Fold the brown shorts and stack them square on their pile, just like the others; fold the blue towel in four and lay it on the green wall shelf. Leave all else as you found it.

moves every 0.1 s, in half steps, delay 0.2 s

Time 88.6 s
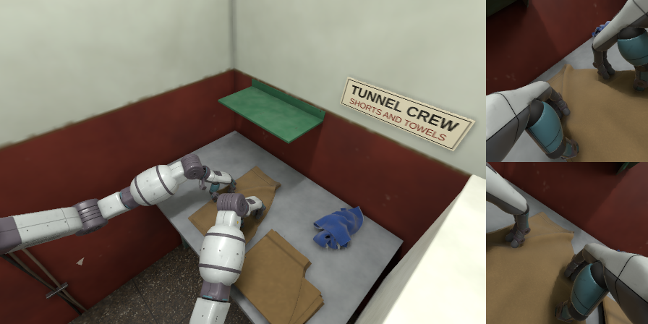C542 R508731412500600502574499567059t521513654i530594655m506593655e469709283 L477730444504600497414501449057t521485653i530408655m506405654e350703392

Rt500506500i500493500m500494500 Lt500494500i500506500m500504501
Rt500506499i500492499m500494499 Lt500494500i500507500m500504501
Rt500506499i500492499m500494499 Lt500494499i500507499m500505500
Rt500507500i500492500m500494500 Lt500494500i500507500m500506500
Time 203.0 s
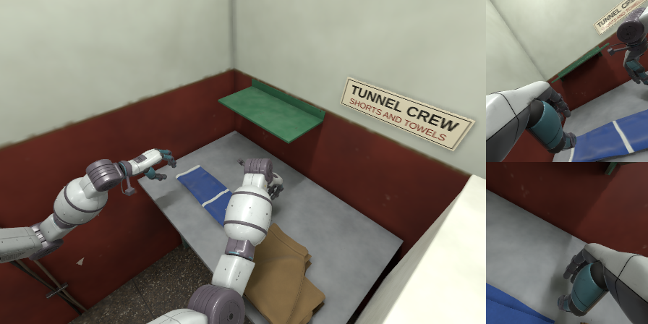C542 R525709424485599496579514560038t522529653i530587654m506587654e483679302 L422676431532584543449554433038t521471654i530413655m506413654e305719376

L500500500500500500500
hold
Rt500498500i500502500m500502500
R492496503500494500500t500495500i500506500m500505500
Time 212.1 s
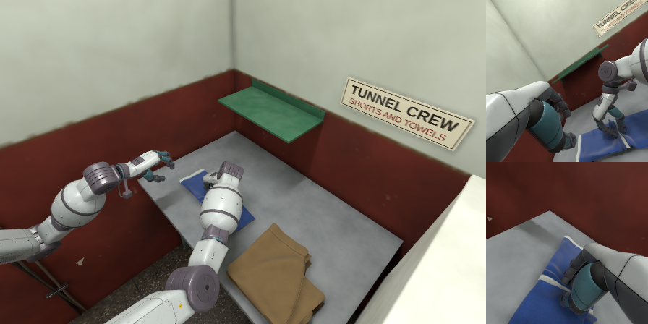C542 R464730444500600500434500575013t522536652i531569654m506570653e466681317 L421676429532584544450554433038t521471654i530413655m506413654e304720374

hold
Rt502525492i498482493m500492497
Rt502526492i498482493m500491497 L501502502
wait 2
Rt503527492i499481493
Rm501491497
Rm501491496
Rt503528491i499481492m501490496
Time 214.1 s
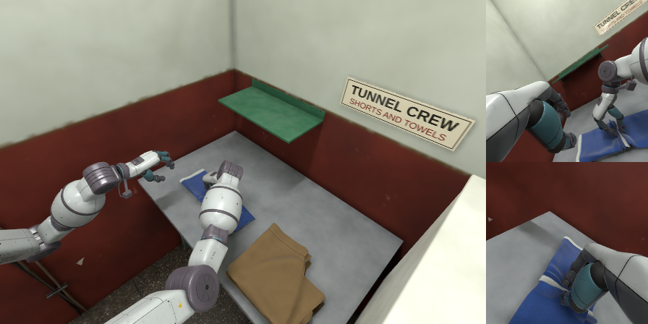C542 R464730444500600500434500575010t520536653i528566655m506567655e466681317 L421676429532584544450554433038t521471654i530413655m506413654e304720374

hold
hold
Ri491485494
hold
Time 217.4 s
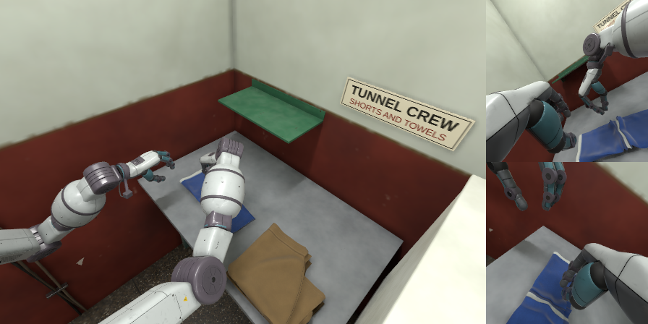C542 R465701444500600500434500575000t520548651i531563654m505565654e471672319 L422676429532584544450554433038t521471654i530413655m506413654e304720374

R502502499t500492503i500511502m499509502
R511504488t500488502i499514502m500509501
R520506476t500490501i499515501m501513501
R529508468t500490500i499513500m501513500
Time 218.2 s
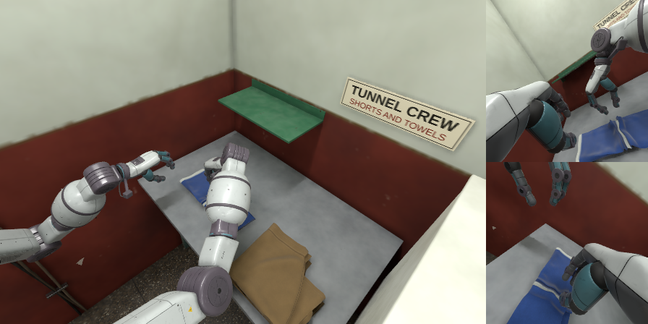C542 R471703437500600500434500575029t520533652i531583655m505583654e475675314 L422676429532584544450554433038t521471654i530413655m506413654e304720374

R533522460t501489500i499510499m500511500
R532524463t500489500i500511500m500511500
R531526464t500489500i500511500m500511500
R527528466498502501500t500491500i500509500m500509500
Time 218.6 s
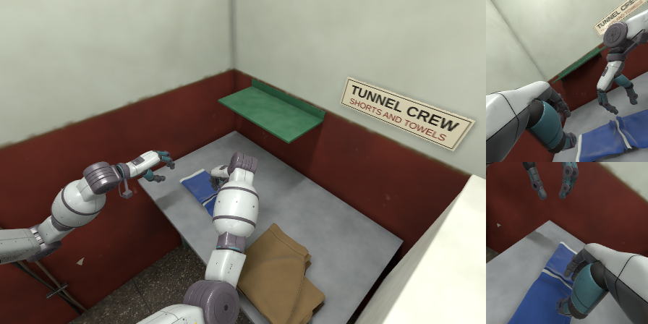C542 R478707429500600500434500575055t522520653i530596655m505596655e480679306 L422676429532584544450554433038t521471654i530413655m506413654e304720374

R525530470
R522530475
R518534477500500500500
R515534480
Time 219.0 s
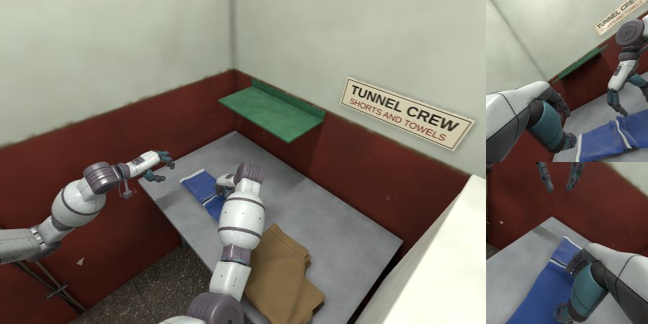C542 R483712423500600500435500576075t521510653i530606655m505606655e483683299 L422676429532584544450554433038t521471654i530413655m506413654e304720374

R513532484
R510532486
R508528490
R505526494
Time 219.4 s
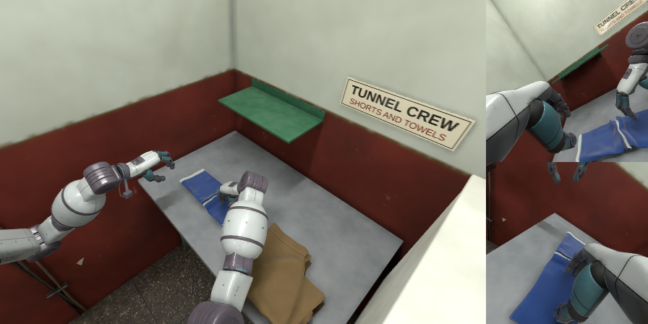C542 R486719418500600500435500576076t521510653i530606655m505607655e483687294 L422676429532584544450554433038t521471654i530413655m506413654e304720374

R504524495500502500500
R500526497
R499528498
R500524500
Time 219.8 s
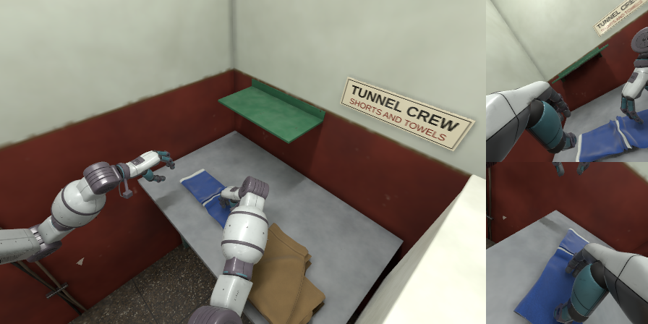C542 R488724417500600500435500576076t521510653i530607655m505607655e483689293 L422676429532584544450554433038t521471654i530413655m506413654e304720374

R500520500
R500514500
R500512500
R504508495
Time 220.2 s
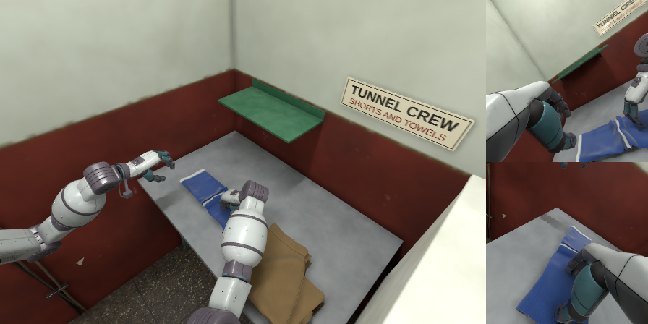C542 R488730417500600500435500576076t521510653i530607655m505607655e482691292 L422676429532584544450554433038t521471654i530413655m506413654e304720374

R506506491
R509504489m501500500
R511504488
R511506488t500499500
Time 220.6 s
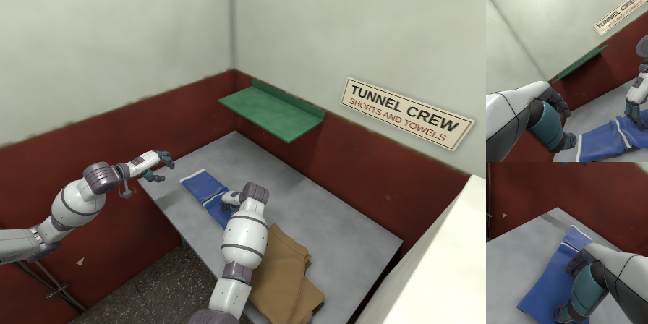C542 R488730416500600500435500576077t521510653i530607655m505607654e482691291 L421676429532584544450554433038t521471654i530413655m506413654e304720374

R509504489m500499500
R509504489
R509506489
R511506488t500499500i501499500
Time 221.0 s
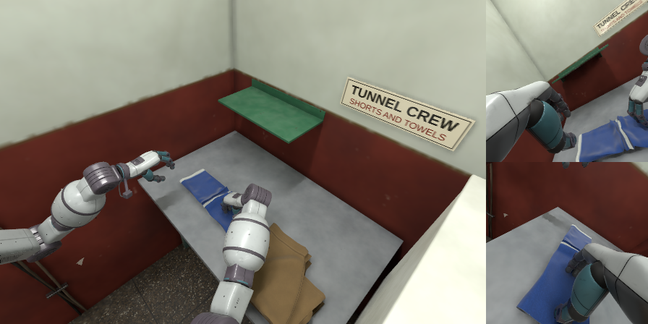C542 R490730414500600500435500576077t521510653i530607655m506607654e483692289 L421676429532584544450554433038t521471654i530413655m506413654e304720374

R511504488
R511504488t500498500m500498500
R511504488i500499500
R511504488
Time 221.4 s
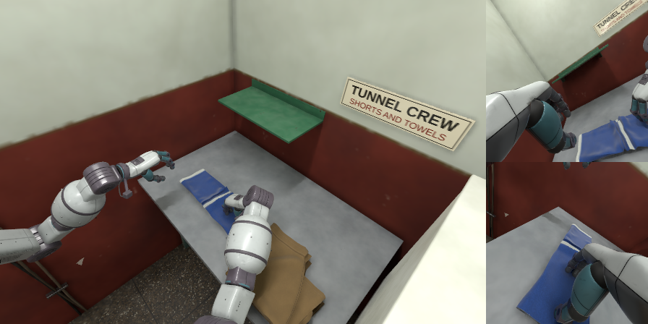C542 R492730412500600500435500576077t521510653i530607655m506607654e483692287 L421676429532584544450554433038t521471654i530413655m506413654e304720374

R510504490
R507504493
hold
Ri499499500m499499500
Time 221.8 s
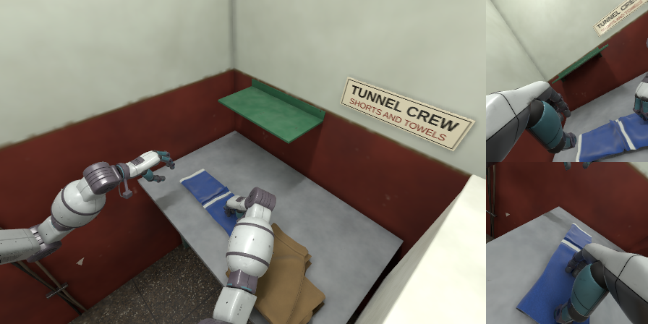C542 R494730409500600500435500576077t521509653i530607655m506606654e484692286 L421676429532584544450554433038t521471654i530413655m506413654e304720374

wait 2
R505504497
R509504491
R511504488m500500501
R512504486
R512504486t501500500
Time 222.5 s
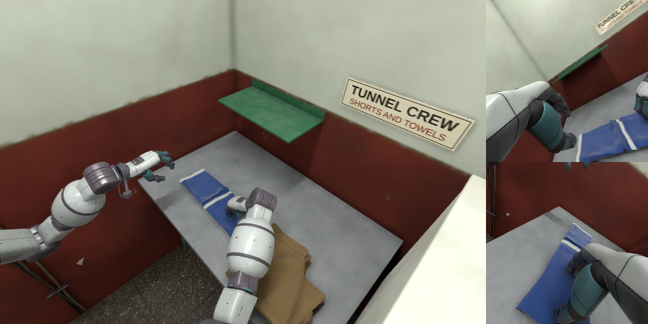C542 R495730408500600500435500576077t521509653i529606654m505606654e485692285 L421676429532584544450554433038t521471654i530413655m506413654e304720374

R511504488m501499500
R509506489
R509506489
R510504486t500499500i501499501
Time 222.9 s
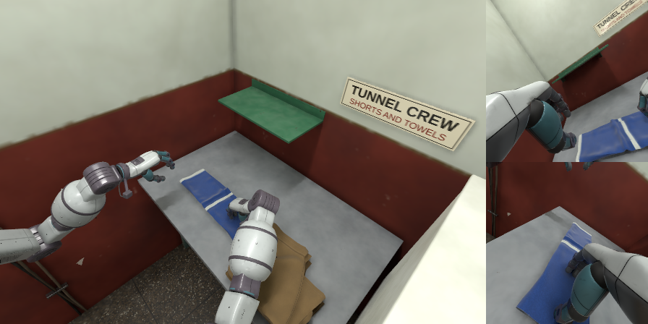C542 R497730406500600500435499576077t522509653i529606654m505607655e486692283 L421676429532584544450554433038t521471654i530413655m506413654e304720374

R510504486
hold
hold
R502506499
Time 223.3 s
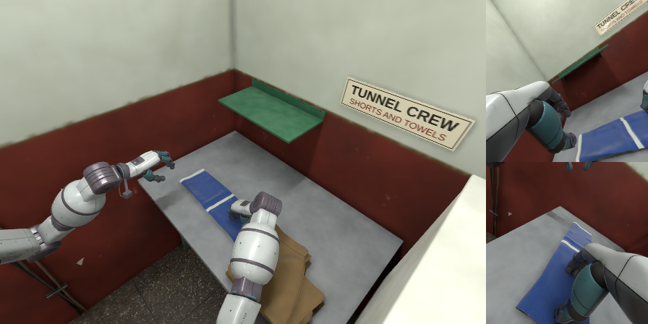C542 R498730404500600500435499576076t522509653i530606655m506607655e487693281 L421676429532584544450554433038t521471654i530413655m506413654e304720374

Ri500500499m500499499
R502504499
R500496500t499499500
R498488501
R496480505e508488504
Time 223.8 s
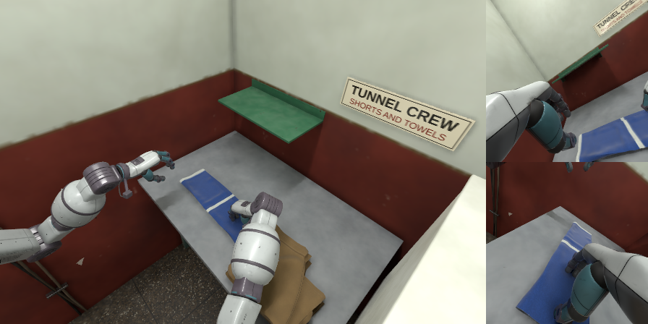C542 R499730403499600500435499576076t522509653i530606655m506606654e487693281 L421676429532584544450554433038t521471654i530413655m506413654e304720374

R493478507m500501500
R495484506t500501500
hold
hold
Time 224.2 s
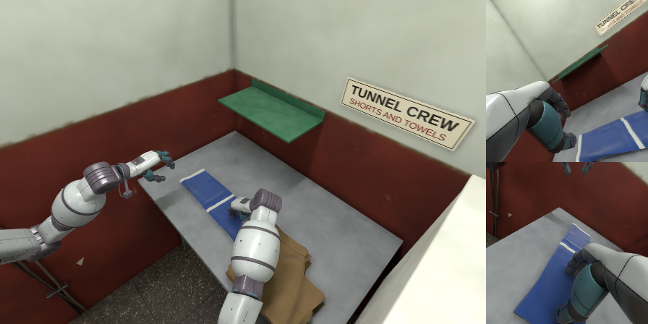C542 R498726404500600500435500576077t521509653i530606654m506606654e488691281 L422676429532584544450554433038t521471654i530413655m506413654e304720374

hold
R494490509t500503500i500496500m500497501
R485480518t500507500i500492500m500493501
R477476526t500510500i500490500m500490500
R475480530t500511500i500490500m500489500
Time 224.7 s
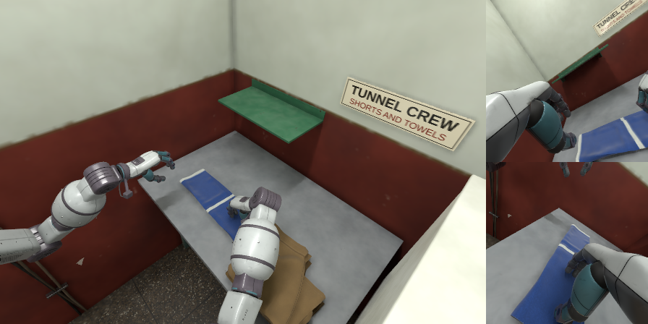C542 R497725406500600500435500576074t521511653i530604654m506606654e488691282 L422676429532584544450554433038t521471654i530413655m506413654e304720374

R469482536t500509500i500495500m500495500
R467484540t500503500i500496500m500495500
R462488544t500502500
R461492545t500502500i500497500
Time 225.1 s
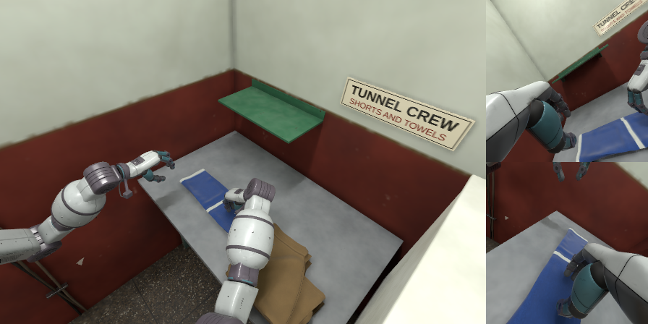C542 R491720412500600500435500576052t521522653i530594654m506595655e486688288 L422676429532584544450554433038t521471654i530413655m506413654e304720374

R459496546t500499500i500499500
R462498546t500501500
R463502545
R464506542t500501500
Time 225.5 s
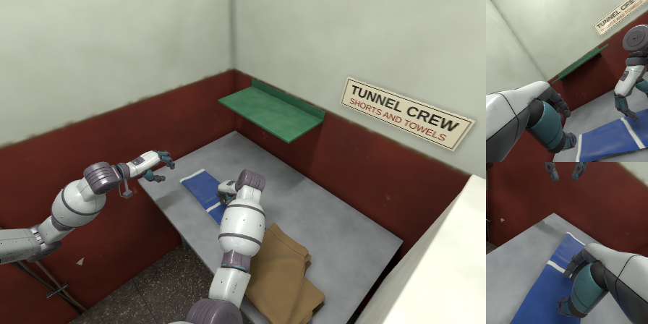C542 R483719422500600499435500576048t521523653i530592654m506592654e482686296 L422676429532584544450554433038t521471654i530413655m506413654e304720374

R466510539
R470510533
R476510529
R480512524
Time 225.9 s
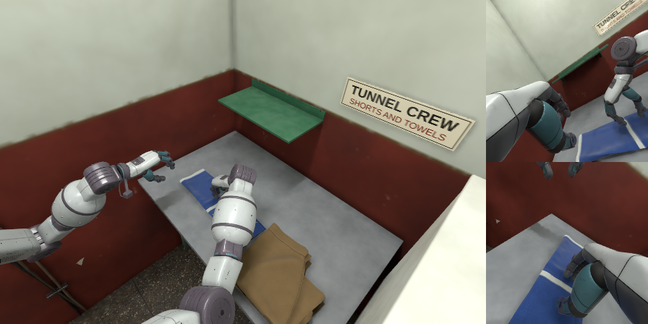C542 R476720430500600499435500576048t521523653i530592654m506592654e477685304 L422676429532584544450554433038t521471654i530413655m506413654e304720374

R484514519
R488516514
R491516509
R496514505
